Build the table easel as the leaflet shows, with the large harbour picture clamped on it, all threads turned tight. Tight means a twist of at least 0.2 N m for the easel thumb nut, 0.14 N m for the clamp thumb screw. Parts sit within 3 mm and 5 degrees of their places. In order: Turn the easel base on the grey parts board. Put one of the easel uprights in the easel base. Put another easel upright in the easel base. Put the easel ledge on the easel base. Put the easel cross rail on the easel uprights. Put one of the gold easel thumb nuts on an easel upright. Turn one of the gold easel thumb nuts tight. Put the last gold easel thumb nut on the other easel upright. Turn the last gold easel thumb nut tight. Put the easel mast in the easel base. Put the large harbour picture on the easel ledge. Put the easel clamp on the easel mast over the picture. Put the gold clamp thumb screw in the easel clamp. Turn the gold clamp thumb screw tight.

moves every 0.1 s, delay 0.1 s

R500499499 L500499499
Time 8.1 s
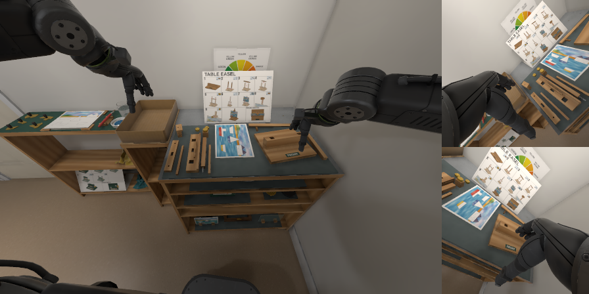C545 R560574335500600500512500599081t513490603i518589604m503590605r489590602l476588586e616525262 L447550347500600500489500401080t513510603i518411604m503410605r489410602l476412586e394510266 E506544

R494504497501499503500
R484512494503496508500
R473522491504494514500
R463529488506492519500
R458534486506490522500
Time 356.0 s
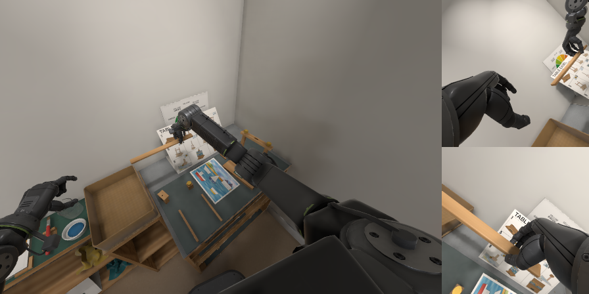C546 R455619380491600497437497578019t512522604i518553605m503554605r490554602l476550592e531590316 L395600304492577564511564424034t513493604i512429605m505463563r492467556l482467550e407613191 E480545

R556477513513498485500e545487516
R563475514514498483500
R564474515515498482500t502521493m500494498r499498499l500499500
R565473516516498482500e545484509
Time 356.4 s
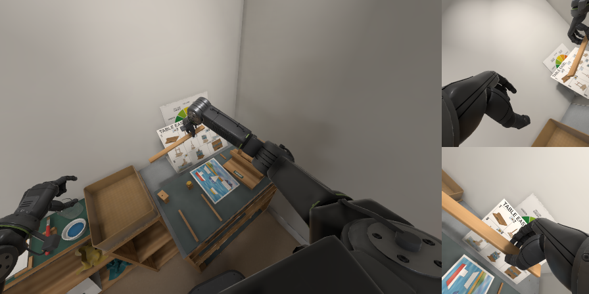C546 R473611385508599512435496576019t513522604i518553605m503554605r490554602l476550592e545586321 L395600304492577564511564424034t513493604i512429605m505463563r492467556l482467550e407613191 E480545

R565473516516498482500e549474510
R566473516516498481500e551470508
R566474515515498482500e548472505
R566474515515499482500
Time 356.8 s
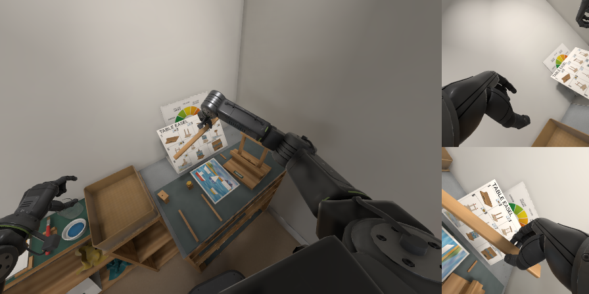C546 R493603391527592529433496574019t513522604i518553605m503554605r489554602l477549592e560579323 L395600304492577564511564424034t513493604i512429605m505463563r492467556l482467550e407613191 E480545

R565474516515499482500
R565474516515499482500
R565475516516498481500
R565475516516498481500
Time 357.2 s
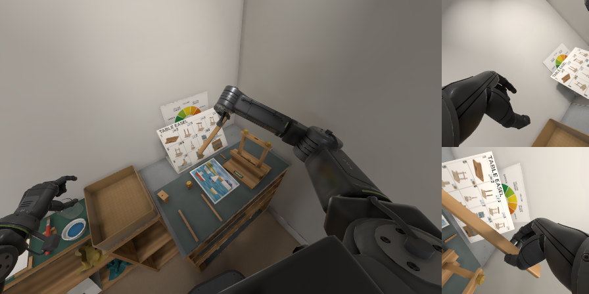C546 R514595397543579544431497573019t513522604i518553605m503554605r489554602l477549592e574574321 L395600304491577564511564424034t513493604i512429605m505463563r492467556l482467550e407613191 E480545

R565475515516498482500
R565475516516499482500
R565475516516499482500e536486485
R565476516516499482500e534491483
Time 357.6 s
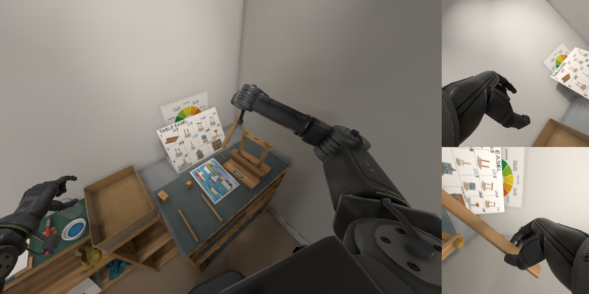C546 R534587402555561557429498571019t513522604i518553605m503554605r489554602l477549592e585571317 L395600304491577564511564424034t513493604i512429605m505463563r492467556l482467550e406613191 E480545

R564476516515499482500e533490482
R560479514514498483500e530495481
R554483512513499484500e525495483
R539496507510499488500e519498486
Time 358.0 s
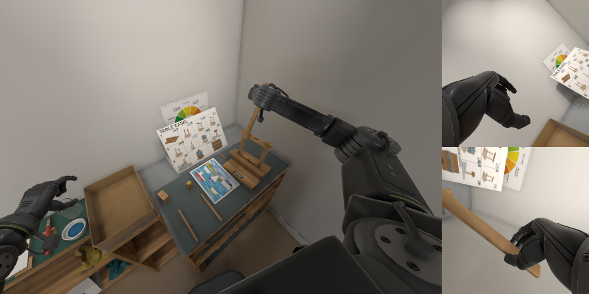C546 R553580407564540566428501569019t513522604i518553605m503554605r489554602l477549592e595568311 L395600304491577564511564424034t513493604i512429605m505463563r492467556l482467550e406613191 E480545

R524507503507499492500
R511511500
R504508499502500498500
hold
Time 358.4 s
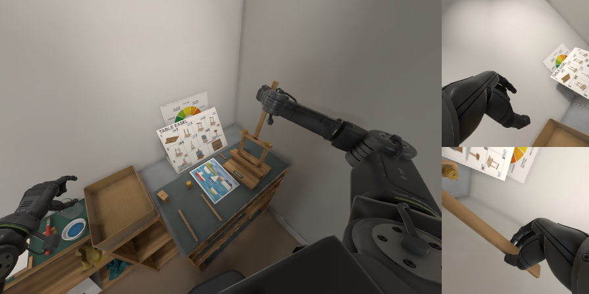C546 R559582409566532568427502569019t513522604i518553605m503554605r489554602l477549592e598569308 L395600304491577564511564424034t513493604i512429605m505463563r492467556l482467550e406613191 E480545

Rt500521493r500499500l501501500
hold
hold
Rl500499500
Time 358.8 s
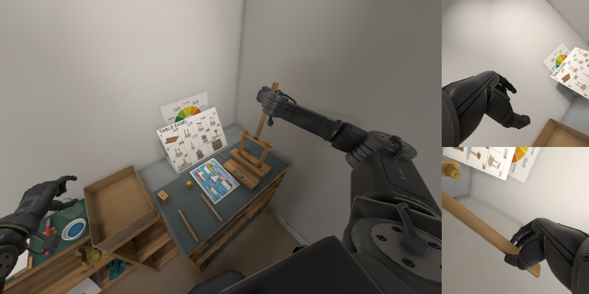C546 R560582409566532568428502569019t513522604i518553605m503554605r489554602l478550592e598569308 L395600304491577564511564424034t513493604i512429605m505463563r492467556l482467550e406613191 E480545

hold
R499498498
hold
hold
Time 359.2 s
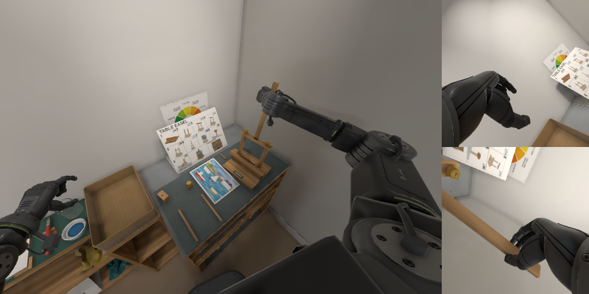C546 R559582408566532568428502569019t513522604i518553605m503554605r489554602l477549592e598569308 L395600304491577564511564424034t513493604i512429605m505463563r492467556l482467550e406613191 E480545

R499499498
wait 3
R500503501500500499500
R500506502
R499509502
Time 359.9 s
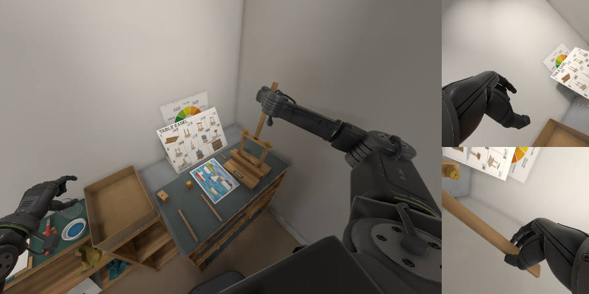C546 R559582409566531568428502569019t513522604i518553605m503554605r489554602l477549592e598569309 L395600304491577564511564424034t513493604i512429605m505463563r492467556l482467550e406613191 E480545

R499509500
R499508498
R499507497
R499505497
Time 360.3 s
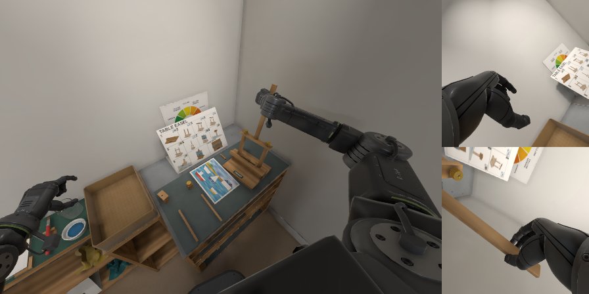C546 R559586409566531568428503569019t513522604i518553605m503554605r489554602l477549592e597570309 L395600304491577564511564424034t513493604i512429605m505463563r492467556l482467550e406613191 E480545

hold
hold
hold
hold
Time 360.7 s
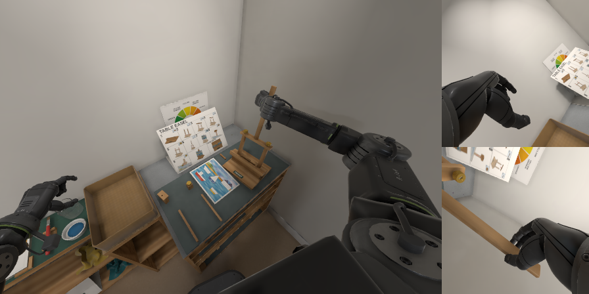C546 R559587409566531568428503569019t513522604i518553605m503554605r489554602l477549592e597571309 L395600304491577564511564424034t513493604i512429605m505463563r492467556l482467550e406613191 E480545

hold
R499506498
R498513497500500499500
R496523495
R495529494
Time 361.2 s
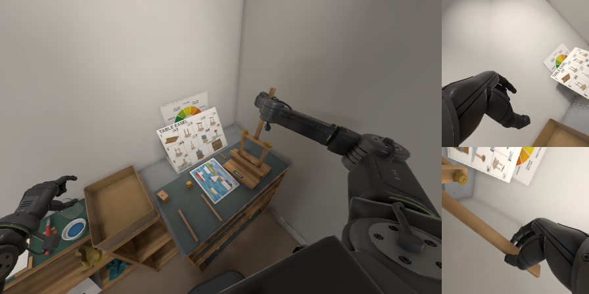C546 R558590408567531568428503569019t513522604i518553605m503554605r489554602l477549592e597572309 L395600304491577564511564424034t513493604i512429605m505463563r492467556l482467550e406613191 E480545

R495535493
R494539492
R494542492
R493543491t500521493r501497500l499500500
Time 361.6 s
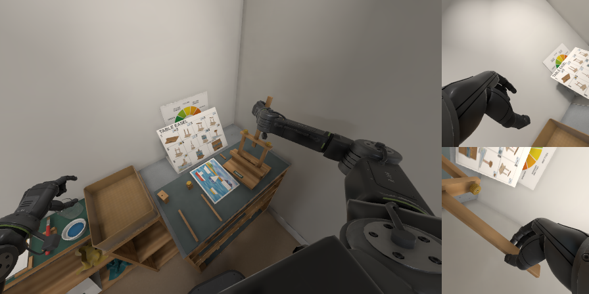C546 R556602407567531568428503569019t513522604i518553605m503554605r489554602l477549592e596577308 L395600304491577564511564424034t513493604i512429605m505463563r492467556l482467550e406613191 E480545

R494543492
R493542491
R494539492
R495534493
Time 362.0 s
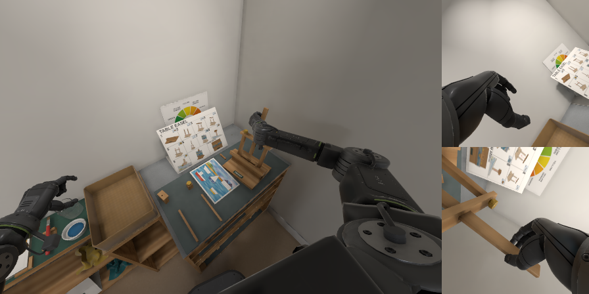C546 R554615404567530568428503569019t513522604i518553605m503554605r490554603l477550592e594582307 L395600304491577564511564424034t513493604i512429605m505463563r492467556l482467550e406613191 E480545

R496523494
R498512496
hold
hold
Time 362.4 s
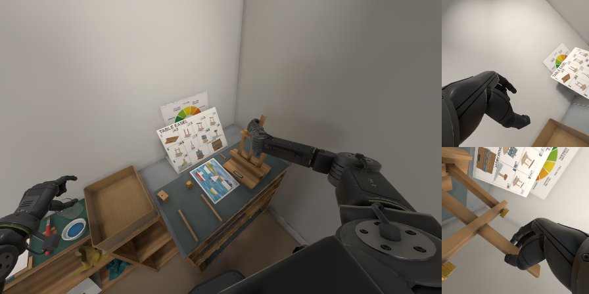C546 R553621403567530568428503569019t513522604i518553605m503554605r490554603l477550592e592585307 L395600304491577564511564424034t513493604i512429605m505463563r492467556l482467550e406613191 E480545

R500500499
hold
Rr500496499
R500501499500499501500
R500504498
R500506498e499499501
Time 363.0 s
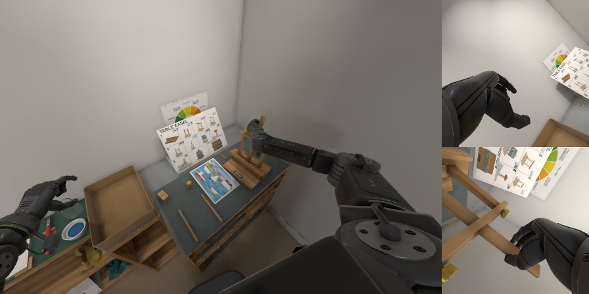C546 R553622403566531568427503569019t513522604i518553605m503554605r489553603l476549592e592585307 L395600304491577564511564424034t513493604i512429605m505463563r492467556l482467550e406613191 E480545

R499507498
R499507498
R499509497
R499511497
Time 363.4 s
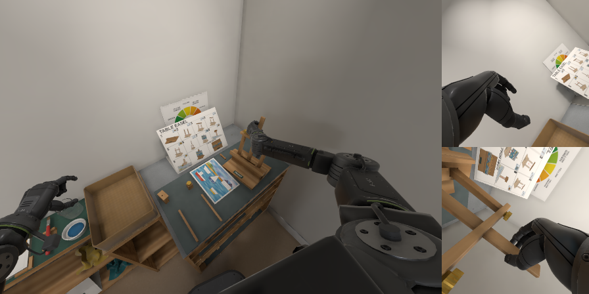C546 R553624403566531569427503569019t513522604i518553605m503554605r489553603l476549592e592586307 L395600304491577564511564424034t513493604i512429605m505463563r492467556l482467550e406613191 E480545

R498512497
R499509497
hold
hold
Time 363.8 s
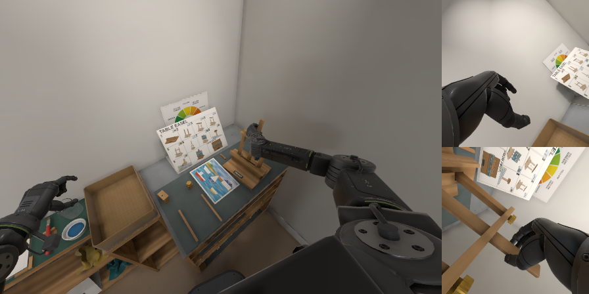C546 R553627403566531569427503569019t512522604i518553605m503554605r489553603l476549592e591587307 L395600304491577564511564424034t513493604i512429605m505463563r492467556l482467550e406613191 E480545

hold
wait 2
Lt500502500i501497500m500500503
Lt500507501i502491501m499497518r500502510l500501503
Lt500513500i504486500m498478536r499493531l501499522
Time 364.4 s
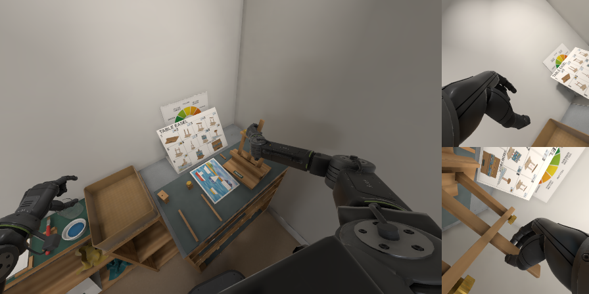C546 R553627403566531569427503569019t512522604i518553605m503554605r489553603l476549592e591587307 L395600304491577564511564424038t513495605i513425606m505464568r492468558l482468551e406613191 E480545

Lt500515499i504488499m498456537r497465545l498480539
Lt500511498i503491498m499456523r498442534l493451533
Ll492449515
Lm500484500r501479500l497467498
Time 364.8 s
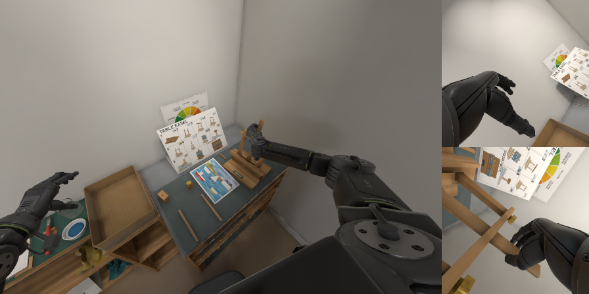C546 R553627403566531569427503569019t512522604i518553605m503554605r489553603l476549592e591587307 L395600304491577564511564424080t513510603i517411604m503418606r489418604l476427591e406613191 E480545

Lr500492498l500485494
hold
Ll501497498
Rt501516495i499489496m501495498 L502500501500501501500t500492502i500502501m500503500r500503500l500501501
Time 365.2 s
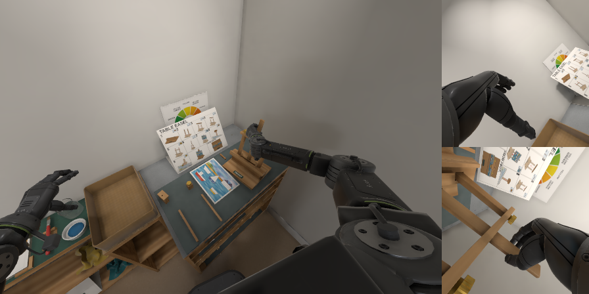C546 R553627403566531569427503569019t512522604i518553605m503554605r489553603l476549592e591587307 L395600304491577564511564424080t512510603i517411604m503410605r489410602l477413586e406613191 E480545

Rt500505499i500496499m500498500r500499500 L511502512498503504500i500505501m500505500r500505500l500503502
Rt500499500i500501500m500501500r500501500l500501500 L522504526496507508500t500493501m500505500r500505500
Ri500502500m500502500r500502500l500502500 L533506542494511512500i500506500m500505500r500505500l500503501
R499500498t500499500i500502500m500502500r500502500l500503500 L541508552492513515500t500497500i500502500m500501500r500504500l500503502
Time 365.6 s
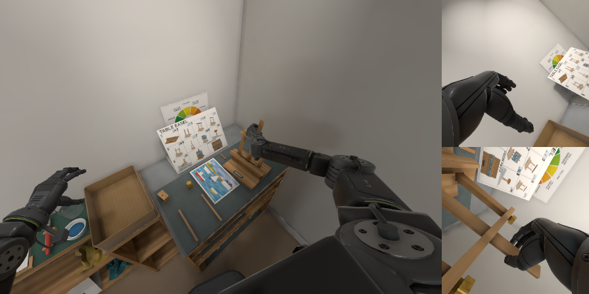C546 R552628403566531569427503569022t512520605i518555605m503555605r489554603l477550592e591588307 L400601310490578562503562422073t512502605i517417605m503416605r489416602l477416588e404614198 E480545

R491495490t500498500i500502500m500503500r500503500l500503500 L546509558491515517500t501484501i500509501m500505500
R483490481500499500500t500495500i500506500m500506500r500507500l500507500 L549510559491516517500t500497500i500502500m500501500l500500501
R478485474501494498500t501492500i500510500m500509500r500509499l500515500 L550509560491516518500t500504500i501500500m500502500l500501501e501498576
R479481473503489497500t501494500i500508500m500508500r500509499 L550509559491516518500t500509499i500497499e507496577
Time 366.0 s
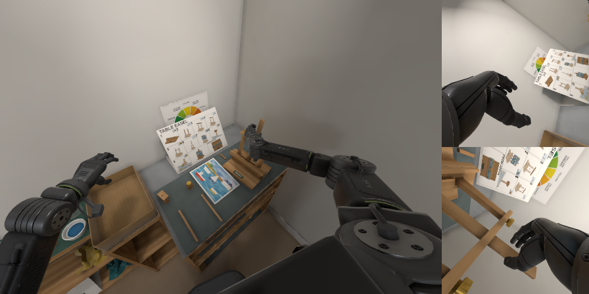C546 R548626398565531570426503567033t512516605i518561605m503561605r489561603l477559592e592587306 L414605328485582556480553417064t513497605i518421606m503419605r489419602l476418589e401614219 E480545

R483480476504483495500t501497500l500509499 L551509560491516518500i500498500e512493577
R486479480505478494500 L551509560491517518500e516488576
R489480484505476493500l500501500 L551509561491517518500
R491480485505475492500t500505500i500497500m501497500r500497500l500496500 L551509561491517518500
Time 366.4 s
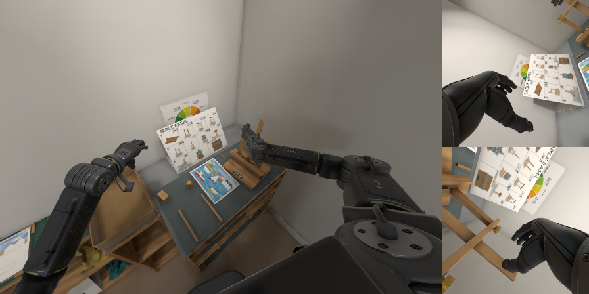C546 R542618392549523584413505549040t513513605i518565605m503566605r489566602l477568592e598583303 L431608349477584550454536419070t513502604i518419606m503419605r489419602l476419589e406611242 E480545

R491479485505474492500t500506500i500495500m501495500r500495500l500494500 L551509561491517518500
R491479485506474492500i500495500m500495500r500495500 L550510560491516517500
R491479485506474492500t500505500i500495500m500495500r500495500l500495500 L550509559491516517500
R491479485506474492500t500504500i500496500m500495500r500495500 L548509556491516517500
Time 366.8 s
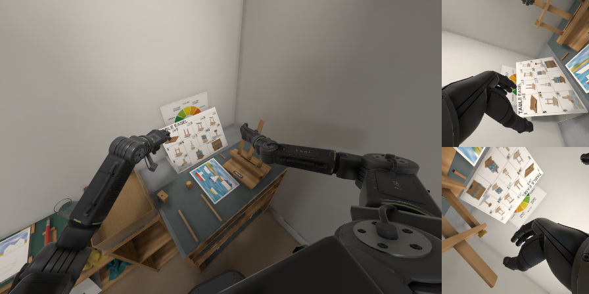C546 R539613389529516594404510528029t513518605i518560605m503560605r489561602l477562592e605577298 L444612365471584546438520424070t513502604i518419606m503419605r489419602l476419589e415603263 E480545

R491479485505474492500t500502500i500498500m500499500 L542507549493514515500
R491478486505473492500t500509498i500495499m500497499 L534506539494511512500
R490478486505473493500t500502500i500498500m500499500 L522503524497507508500
R490479486506473493500t500509498i500495499m500497499
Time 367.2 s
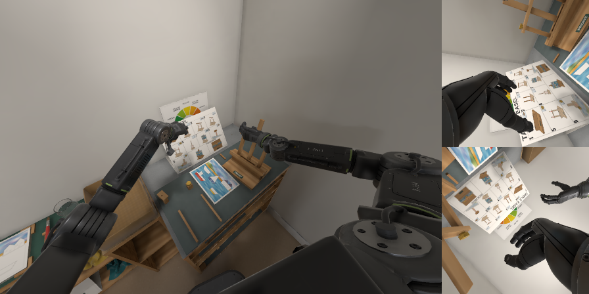C546 R535606385503509600401517501019t513525604i518555605m503557605r489557602l477559592e609572294 L455614379464582544427504432070t513502604i518419606m503419605r489419602l476419589e426593277 E480545

R490482484506474492500t500497501i500501501m500500501 L504499503
R491487482505475490500i500502500
R496496480505477487500
R500505477506478485500
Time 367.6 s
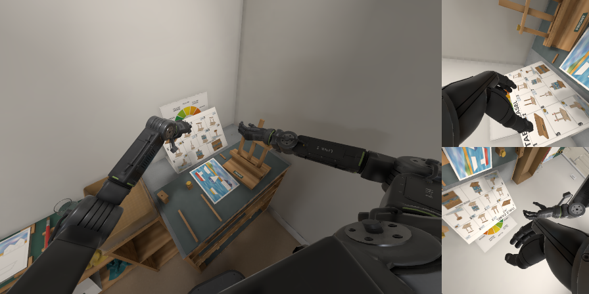C546 R531601380476505597407527476021t513523605i518556605m503557606r489557602l477559592e612574290 L456614381464582545426503433070t513502604i518419606m503419605r489419602l476419589e428591278 E480545

R505518472507480483500
R507529467507482481500
R510541462507485479500
R512550459507487477500
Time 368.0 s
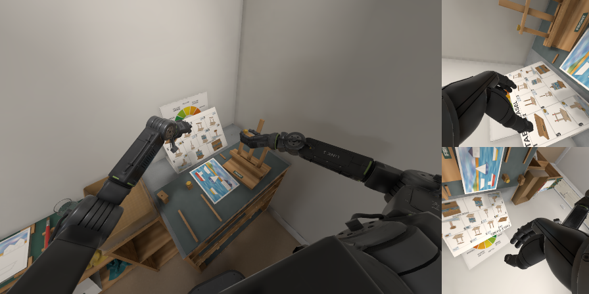C546 R532609371458504591420546461022t513522605i518557605m503557606r489557602l477559592e614578284 L456614381464582545426503433070t513502604i518419606m503419605r489419602l476419589e428591278 E480545

R515556457508489477500
R517557456509490477500
R519553456511490478500
R520547457513489479500
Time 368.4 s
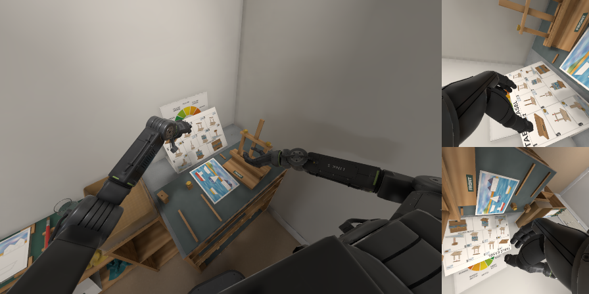C546 R537626358450507586439567458022t513522605i518557605m503557606r489557602l477559592e617575279 L456614381464582545426503433070t513502604i518419606m503419605r489419602l476419589e428591278 E480545

R521538459514487481500e508501478
R521529461515486483500e508505472
R521520464516485485500e508510464
R522511466517484487500
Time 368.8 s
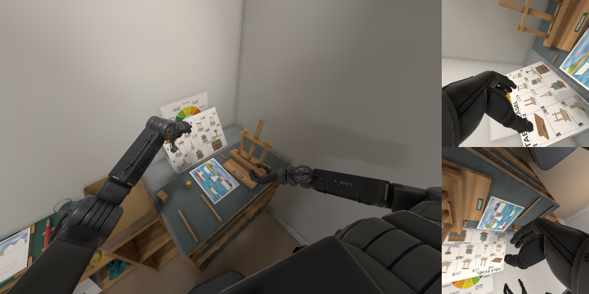C546 R543637346439505579459583463022t513522605i518557605m503557606r489557602l477559592e620576271 L456614381464582545426503433070t513502604i518419606m503419605r489419602l476419589e428591278 E480545

R523505469518484488500
R523500470518483490500
R523498472519483490500
R522497472519482491500
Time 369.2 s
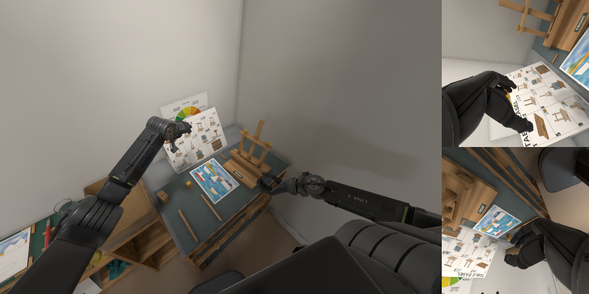C546 R549638336426500567476593473022t513522605i518557605m503557606r489557602l477559592e621581256 L456614381464582545426503433070t513502604i518419606m503419605r489419602l476419589e428591279 E480545

R521496472519482491500
R521496473519482492500
R520496473518483492500
R519496474518483492500e489515463
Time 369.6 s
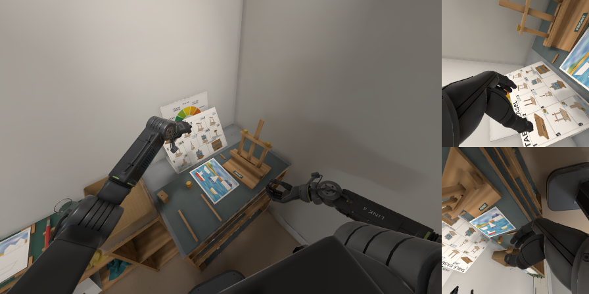C546 R556637327414496551489599489022t513522605i518557605m503557606r489557602l477559592e619585243 L456614381464582545426503433070t513502604i518419606m503419605r489419602l476419589e428591279 E480545

R517496477515485493500e488515468
R513497481512488494500e487516474
R508498487508492496500
R504499493
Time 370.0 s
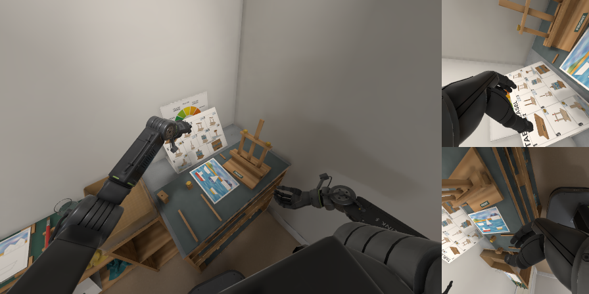C546 R560637321407496537497600502022t513522605i518557605m503557606r489557602l477559592e616589234 L456614381464582545426503433070t513502604i518419606m503419605r489419602l476419589e428591279 E480545

hold
hold
hold
hold
hold
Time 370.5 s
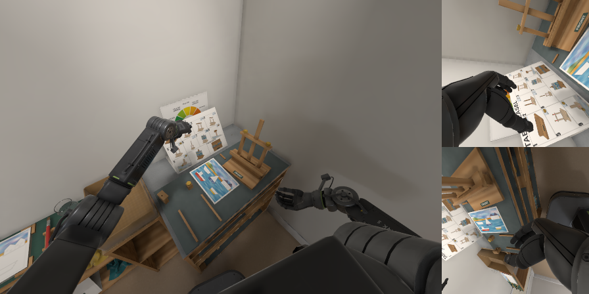C546 R561637320407496536497600504022t513522605i518557605m503557606r489557602l477559592e615590233 L456614381464582545426503433070t513502604i518419606m503419605r489419602l476419589e428591279 E480545

hold
L497500498
hold
L497500497
hold
L499499498
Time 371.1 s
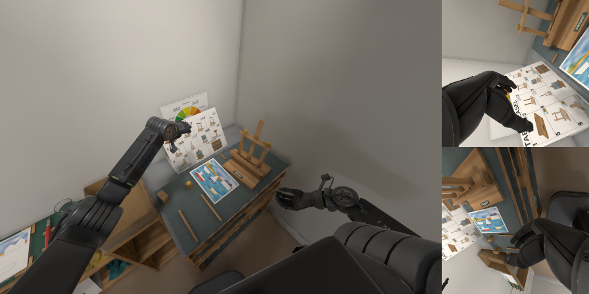C546 R561637320407496536497600504022t513522605i518557605m503557606r489557602l477559592e615589233 L456615381464582545426503433070t513502604i518419606m503419605r489419602l476419589e428592278 E480545

hold
hold
hold
B501496500
B505485500
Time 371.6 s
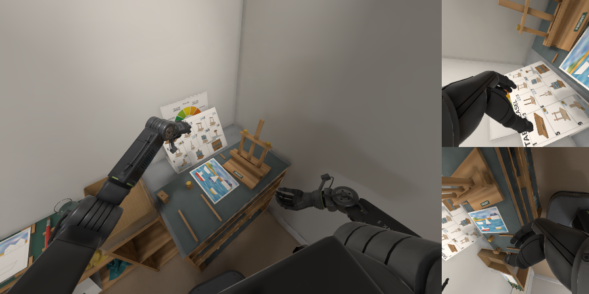C546 R561637320407496536497600504022t513522605i518557605m503557606r489557602l477559592e616589233 L455615381464582545426503433070t513502604i518419606m503419605r489419602l476419589e428592279 E480545

B510471500
B513460501
B514456501
B513459500
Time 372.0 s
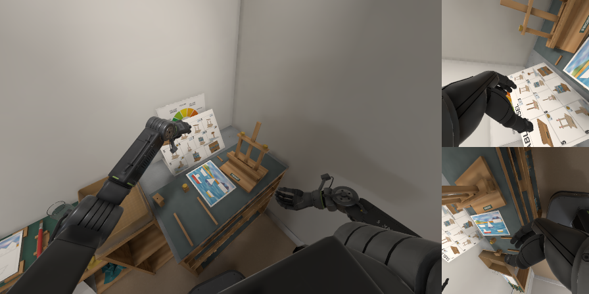C546 R561636321407496536497600504022t513522605i518557605m503557606r489557602l477559592e619590235 L456615381464582545426504433070t513502604i518419606m503419605r489419602l476419589e431591281 E480545

B510469500
B505484500
hold
hold
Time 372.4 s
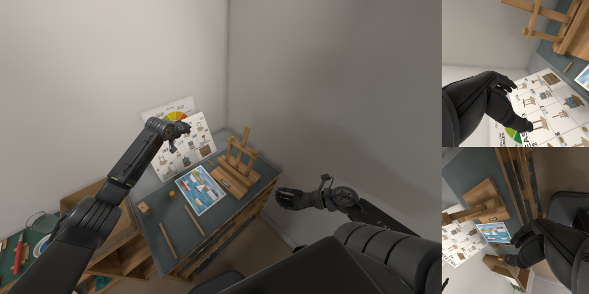C547 R559637319407496536497600504022t513522605i518557605m503557606r489557602l477559592e613589230 L454615380463582544426503433070t513502604i518419606m503419605r489419602l476419589e424592276 E479545

hold
hold
hold
hold
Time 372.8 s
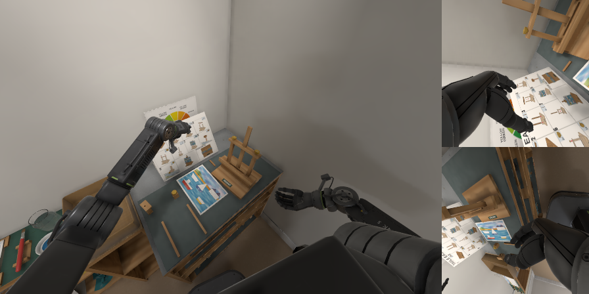C546 R561637321407496536497600504022t513522605i518557605m503557606r489557602l477559592e616590234 L456614381464582545426504433070t513502604i518419606m503419605r489419602l476419589e429592279 E480545

hold
hold
hold
hold
